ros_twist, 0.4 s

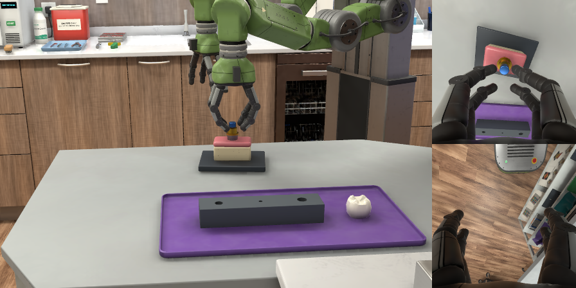R 357 -152 108, 0 0 -100, 0 100 0, 126, tips 18 -74 147, 18 74 147, -18 74 147, -18 -74 147. L 488 238 105, 0 0 -100, -94 34 0, 23, tips 18 19 147, 18 -20 146, -18 -19 146, -18 19 146. Base. Camera 1073 1292 449, -43 -85 -31, -89 46 -1

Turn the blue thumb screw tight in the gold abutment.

right_twist: {linear: {x: 0.000, y: 0.000, z: 0.000}, angular: {x: 0.00, y: 0.00, z: 0.00}}
right_gripper: {position: 0.126}
right_thumb: {thumb_x: 0.000, thumb_y: 0.000, thumb_z: 0.000}
right_index: {index_x: 0.000, index_y: 0.000, index_z: 0.000}
right_middle: {middle_x: 0.000, middle_y: 0.000, middle_z: 0.000}
right_ring: {ring_x: 0.000, ring_y: 0.000, ring_z: 0.000}
left_twist: {linear: {x: -0.034, y: -0.006, z: 0.000}, angular: {x: 0.00, y: -0.01, z: 2.08}}
left_gripper: {position: 0.023}
left_thumb: {thumb_x: 0.000, thumb_y: 0.000, thumb_z: 0.000}
left_index: {index_x: 0.000, index_y: 0.000, index_z: 0.000}
left_middle: {middle_x: 0.000, middle_y: 0.000, middle_z: 0.000}
left_ring: {ring_x: 0.000, ring_y: 0.000, ring_z: 0.000}
cmd_vel: {linear: {x: 0.000, y: 0.000}, angular: {z: 0.000}}
